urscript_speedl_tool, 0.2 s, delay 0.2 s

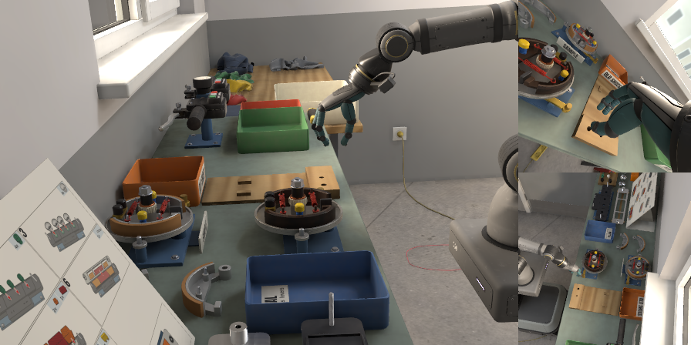R 131 329 1088, -2 100 1, -98 -3 21, 22, tips 13 21 104, 20 55 105, 5 57 105. Base. Camera 463, -2 34 94, 100 5 0

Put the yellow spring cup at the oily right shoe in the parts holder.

speedl(in_tool([0.154, 0.069, 0.038, -0.04, 0.00, 0.17]), a=5)
rq_move(193)
set_thumb([-0.006, -0.034, 0.009])
set_index([0.003, 0.020, 0.002])
set_middle([0.000, 0.020, 0.008])
set_base([0.000, 0.000, 0.00])
